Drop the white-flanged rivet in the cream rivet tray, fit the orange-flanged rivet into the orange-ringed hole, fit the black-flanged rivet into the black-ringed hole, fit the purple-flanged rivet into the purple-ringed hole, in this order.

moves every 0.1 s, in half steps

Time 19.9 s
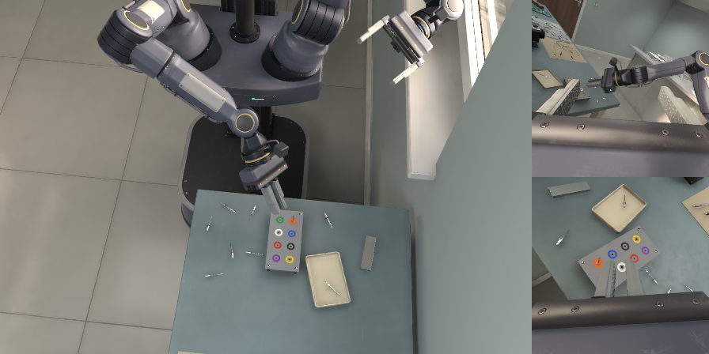C559 R515830424538570439444465425013e430751486 L568772490426507433436459565110e569724579

R456490506491462552500e499468522
R454494506491462554500e495480516
R454498506491462552500
R454496506491462552500
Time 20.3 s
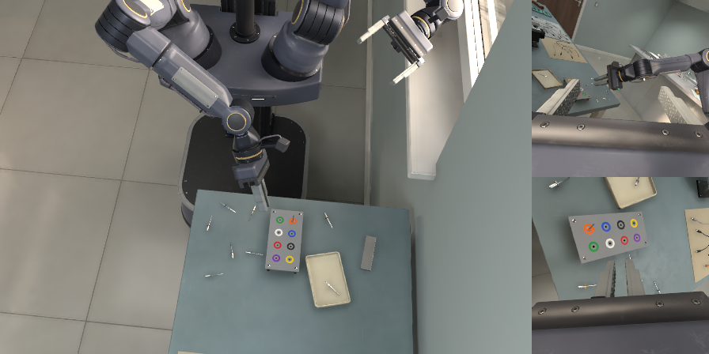C559 R506829425526578443484446418013e429746489 L568772490426507433436459565110e569724579

R454500504491462552500
R456502504491462552500
R456504504491462552500
R456506506491460552500
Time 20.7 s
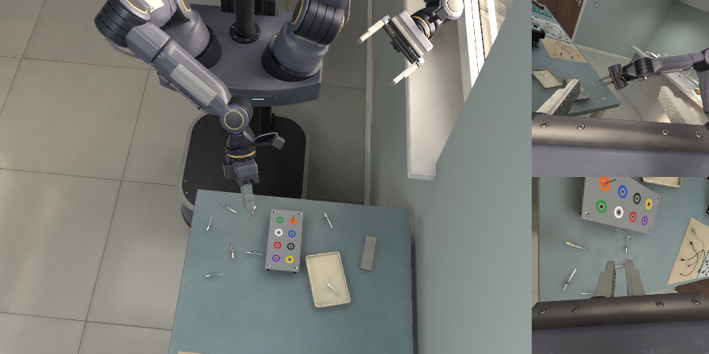C559 R497830425511582443527443423013e429744491 L568772490426507433436459565110e569724579

R456510506491462552500
R454514504491462552500
R454516504491462552500
R454516504491462552500
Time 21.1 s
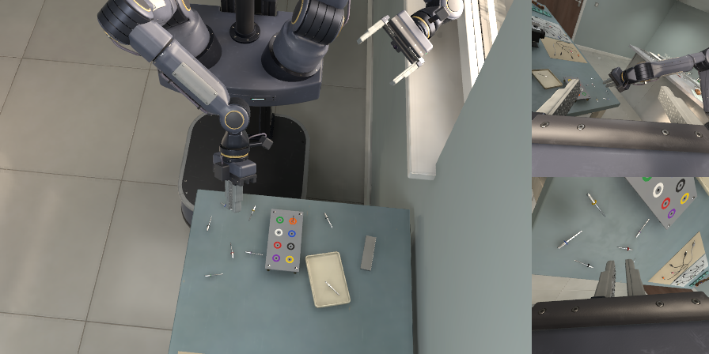C559 R487833425497579439567457440013e431743492 L568772490426507433436459565110e569724579

R454518506491462552500
R456520506491464550500
R454526506491462552500
R458528504491464548500
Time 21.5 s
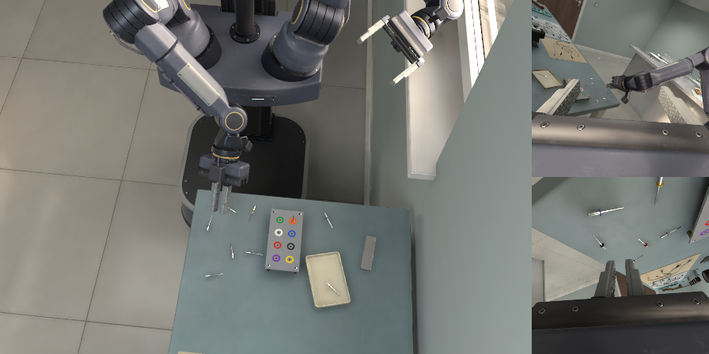C559 R478838426487572432592484465013e434742492 L568772490426507433436459565110e569724579

R464526504492470540500
R474518505494478530500
R484508503497488518500
R494502502
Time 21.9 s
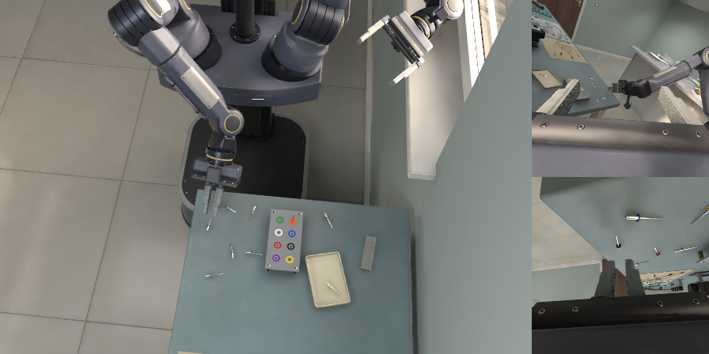C559 R473841426483567428598500478013e436743491 L568772490426507433436459565110e569724579

hold
hold
R498514504500498500500
R498528506498496500500
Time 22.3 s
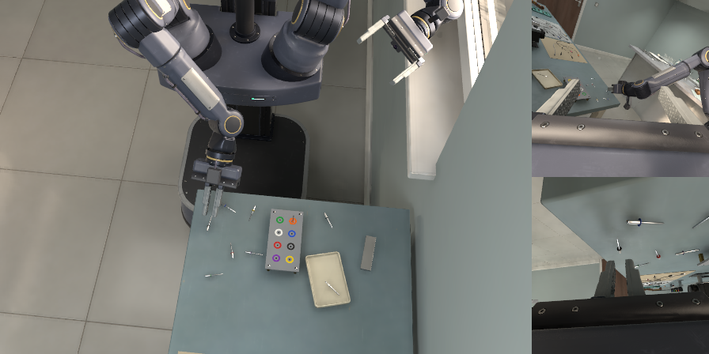C559 R473844426484567428598500479013e437744490 L568772490426507433436459565110e569724579

R498532504
R498524502500498498500
R498520502
R498516502e497516488
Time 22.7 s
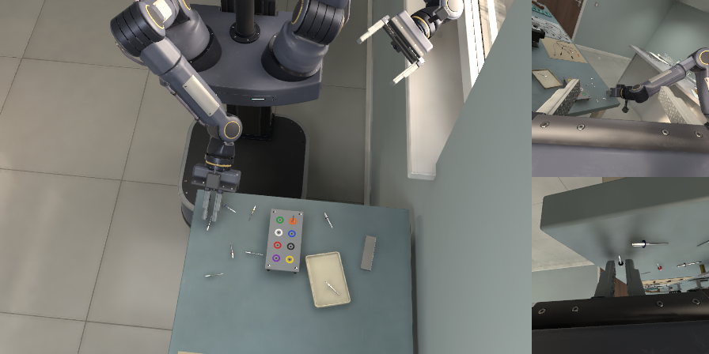C559 R473849427485567427598500480013e437748488 L568772490426507433436459565110e569724579

R500510502
hold
hold
R498502502500500500497
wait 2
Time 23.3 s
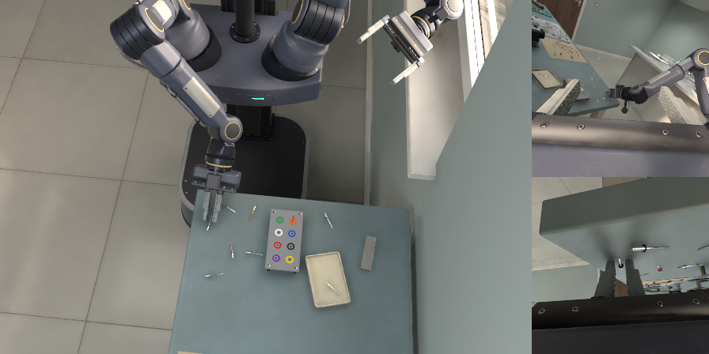C559 R473850427485566427598500480013e437749487 L568772490426507433436459565110e569724579

hold
hold
R500502502500500500497
hold
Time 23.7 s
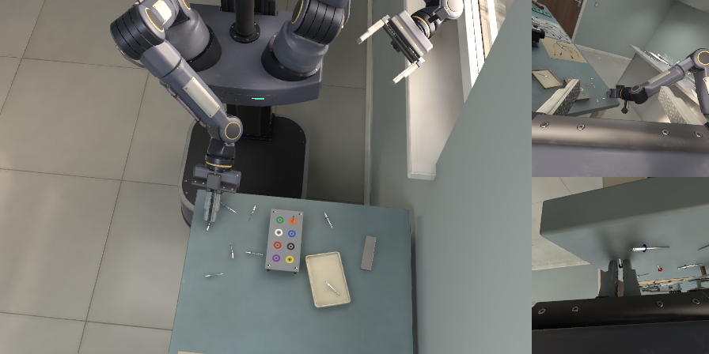C559 R473850427485566427598500480006e437749487 L568772490426507433436459565110e569724579

R500502502500500498497
hold
hold
R498502502502500500500
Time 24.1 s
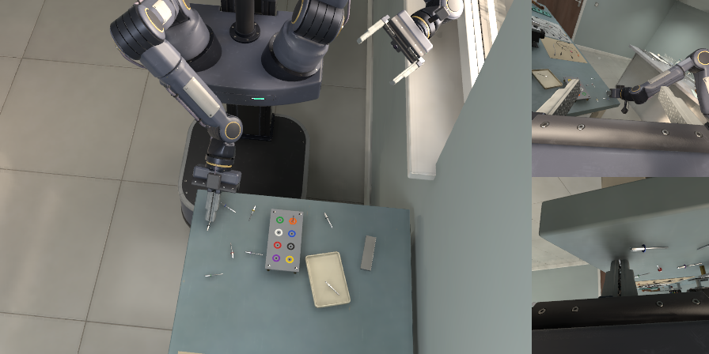C559 R473850427485566427598499480001e437749487 L568772490426507433436459565110e569724579

R498502502510500499500
R498504500516500497500
R498502502512500497500
R498502502
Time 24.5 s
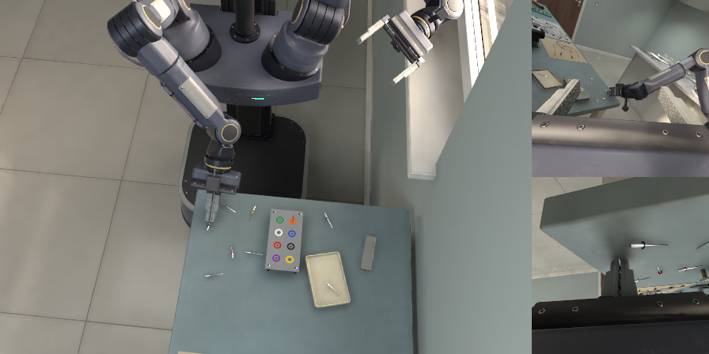C559 R473850427486572432598500480001e436748487 L568772490426507433436459565110e569724579

hold
hold
R498482502
R500464502500502498500
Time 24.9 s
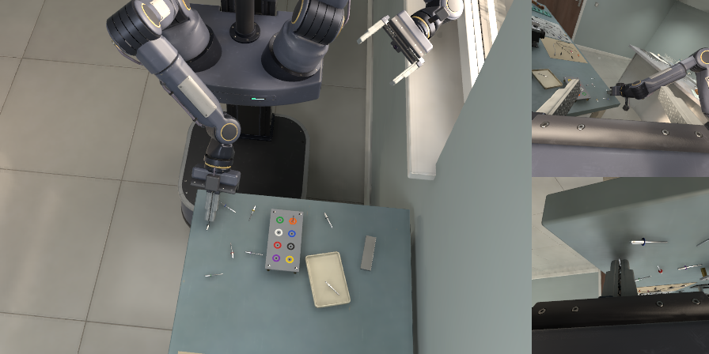C559 R473848426486572432598500479001e435747488 L568772490426507433436459565110e569724579

R508454498503508490500
R516460497507514482500
R529472490514524471500
R537484486518532461500
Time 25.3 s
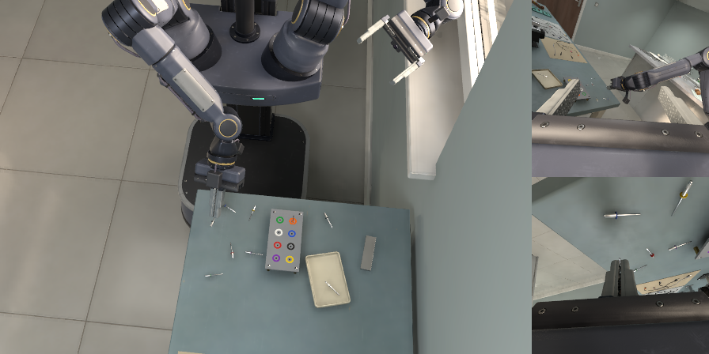C559 R478841425490579439593486466001e433743491 L568772490426507433436459565110e569724579

R543490486518536455500
R543492486518536455500
R545490486521538453500
R543490484520536455500
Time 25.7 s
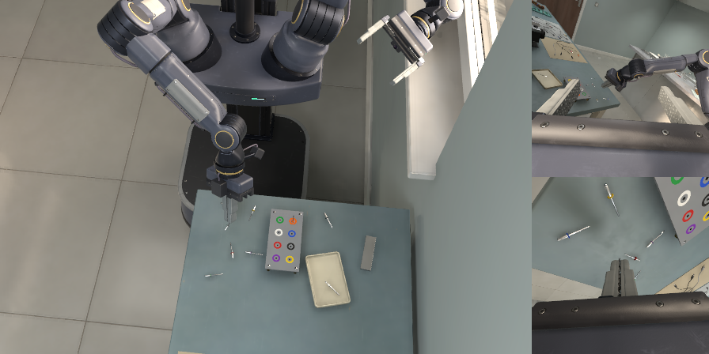C559 R487839421503588453571465439001e430748488 L568772490426507433436459565110e569724579

R543490486518536455500
R543492486518536455500
R545490486518536455500
R545490484520538455500
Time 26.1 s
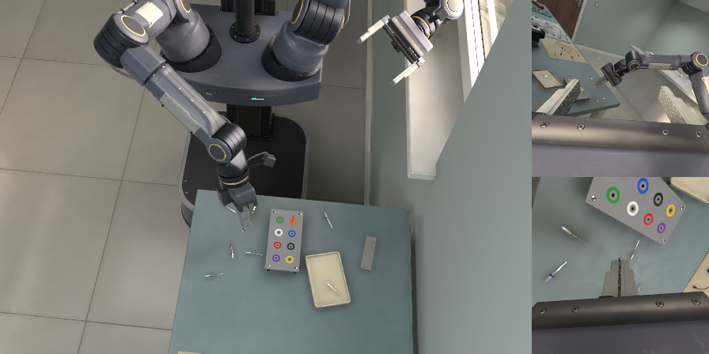C559 R497837418521590463538457418001e428754485 L568772490426507433436459565110e569724579

R543490484518536455500
R543490484518536455500
R543490486519536453500
R543490486518536455500
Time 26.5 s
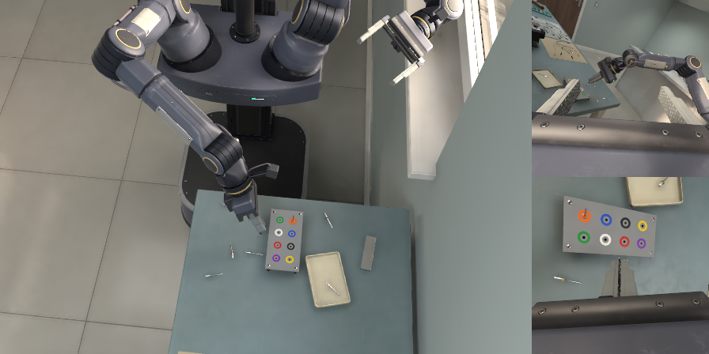C559 R507836414541585467501463407001e425760481 L568772490426507433436459565110e569724579

R543490486518536455500
R545490484518536455500
R543490486518536455500
R543490486518536455500
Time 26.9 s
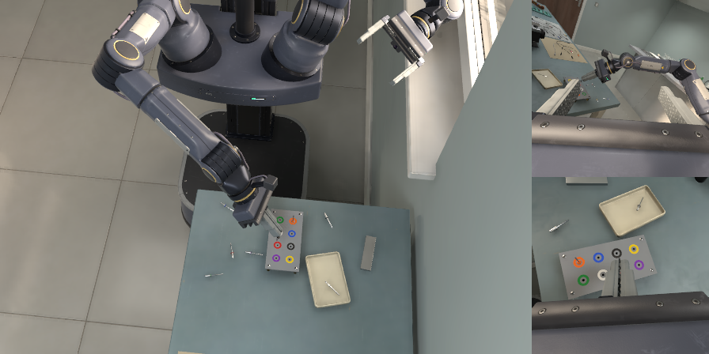C559 R516834411558574465467483407001e424766479 L568772490426507433436459565110e569724579

R539494486518534459500
R535502488516530463500
R518516495507518478500
R506526500503506490500
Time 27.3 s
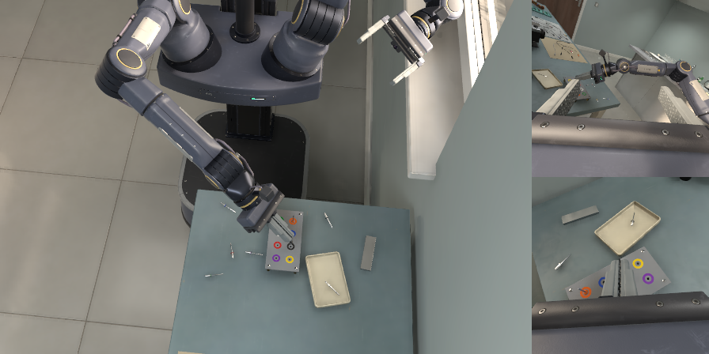C559 R522836409566564461449500414001e425771477 L568772490426507433436459565110e569724579

R500518502
hold
hold
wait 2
R498500504
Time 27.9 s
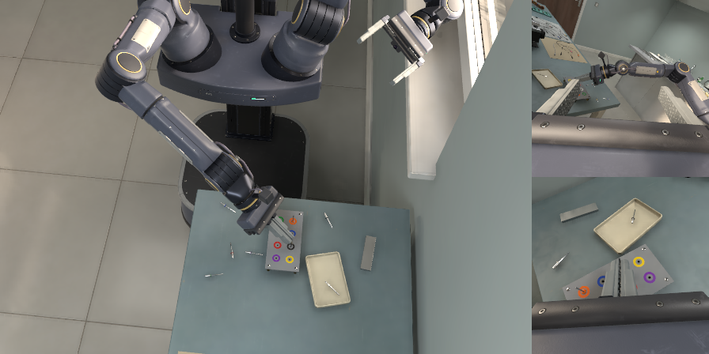C559 R522838409566564461449500414001e425773476 L568772490426507433436459565110e569724579

R498502504
R498504502
R498506502
R498508502
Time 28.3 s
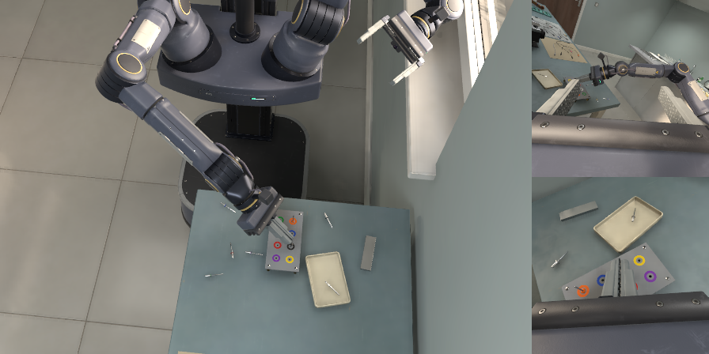C559 R522839409566564461449500414001e425773476 L568772490426507433436459565110e569724579

R498508502
R498504502
hold
hold
R498504502
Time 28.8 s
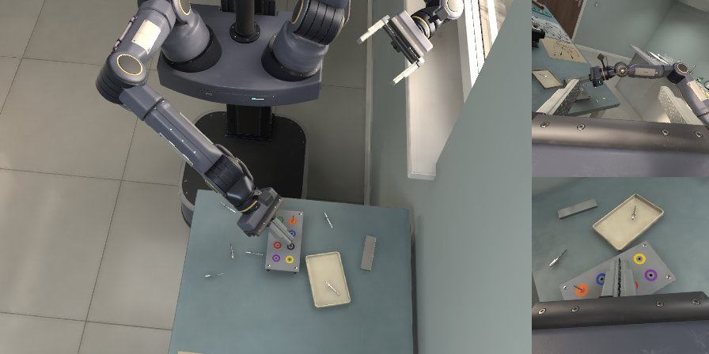C559 R522840409566564461449500414001e425774476 L568772490426507433436459565110e569724579

R500508502
R498512502
R498510502
hold
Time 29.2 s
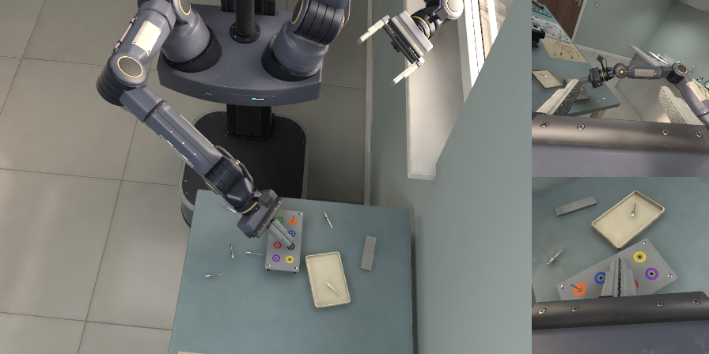C559 R522842409567564461449500414001e425775476 L568772490426507433436459565110e569724579

R500504502500500500513
hold
hold
hold
R498504504
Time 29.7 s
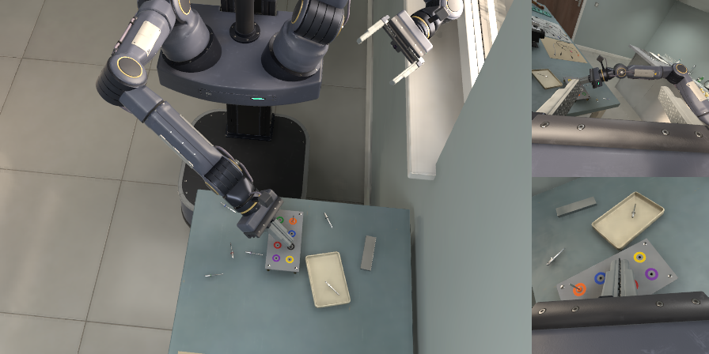C559 R522842409567563461449500414001e425776476 L568772490426507433436459565110e569724579

hold
hold
hold
hold
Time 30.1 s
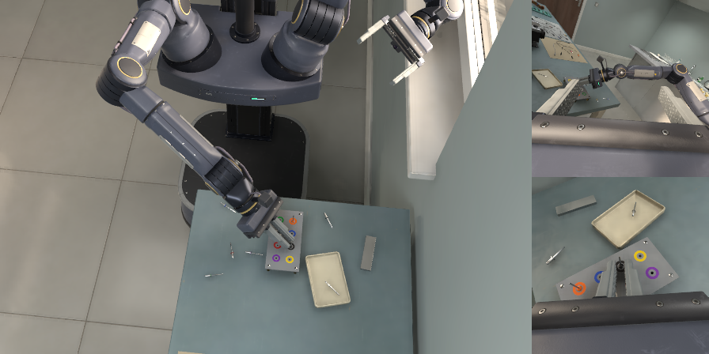C559 R522843409567563461449500414014e425776476 L568772490426507433436459565110e569724579

hold
hold
hold
R500478502
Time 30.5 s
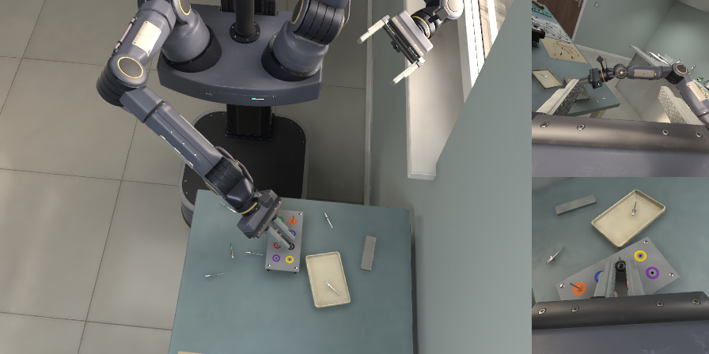C559 R522843409566564461449500414014e425776476 L568772490426507433436459565110e569724579

R496460500500498500500
R482462497502486502500
R460482492502472504500
R441506487502458504500
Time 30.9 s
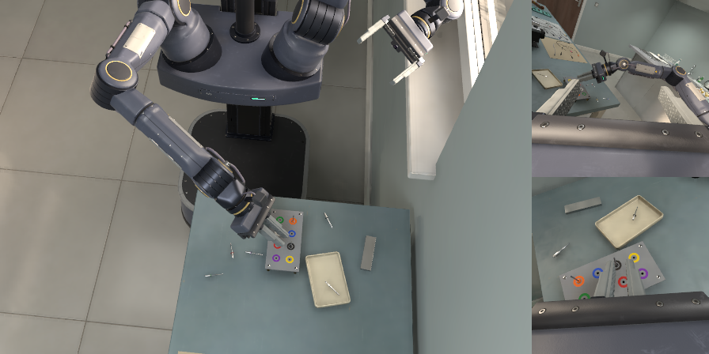C559 R517837407570566471462500408014e420779476 L568772490426507433436459565110e569724579

R431520486502452502500
R440524491502456502500
R458516494500466502500
R480508499500482502500
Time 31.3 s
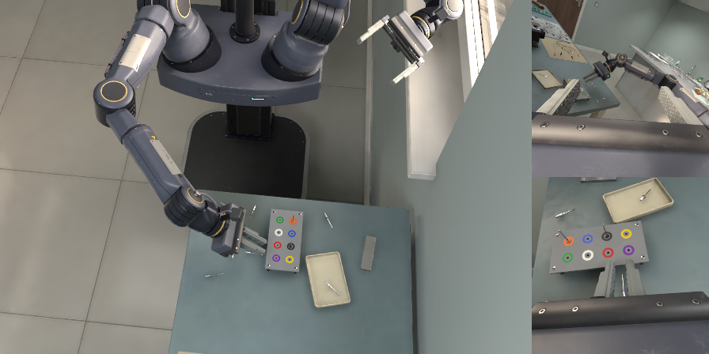C559 R506841405574567492489500401014e418795474 L568772490426507433436459565110e569724579

R492502502
hold
R498498502
R498502502
R498514502498502500500
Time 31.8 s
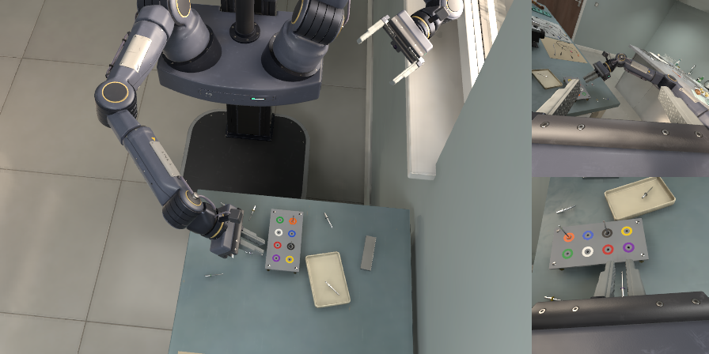C559 R506842405574567493490501401014e419795474 L568772490426507433436459565110e569724579

R498528502
R498530502
R498526502500502498500
R498520502e498506502
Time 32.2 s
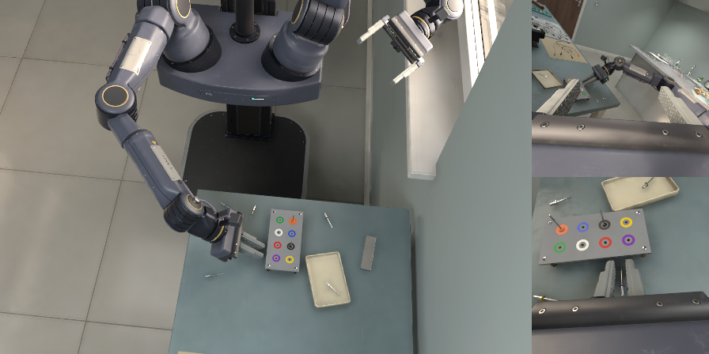C559 R506848405574567491489500401014e418799474 L568772490426507433436459565110e569724579

R498516502
R500508502
R500504502
hold
R500504502500500502500
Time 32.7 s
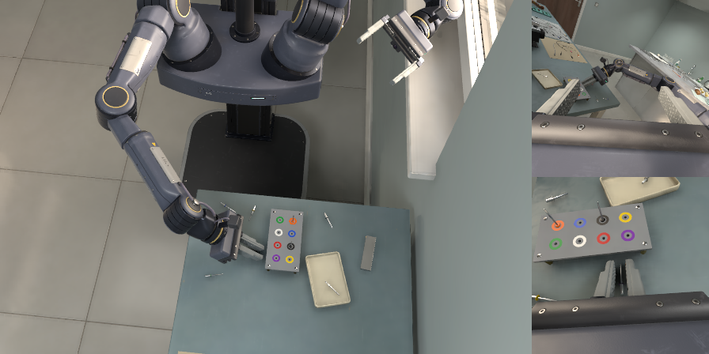C559 R505850405574566491488500401014e418799475 L568772490426507433436459565110e569723579

R500504502500500502497
hold
hold
R500504502500500500497
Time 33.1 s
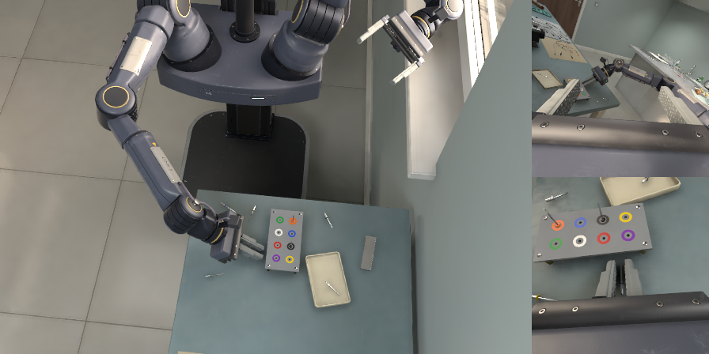C559 R505850405574567491488500401012e418799474 L568772490426507433436459565110e569723579

hold
R500504502500500502497
hold
R502504502500500502497
